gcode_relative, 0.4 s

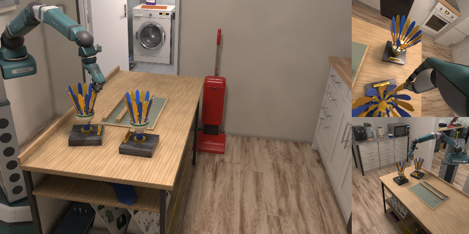R 222 -640 289, -5 40 -91, 15 -90 -41, 0, tips 16 42 124, 16 55 125, 6 44 63. Base. Camera -400 -1989 882, 57 69 -45, 78 -62 3

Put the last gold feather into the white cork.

G91 G1 X1.4 Y-1.1 Z-5.3
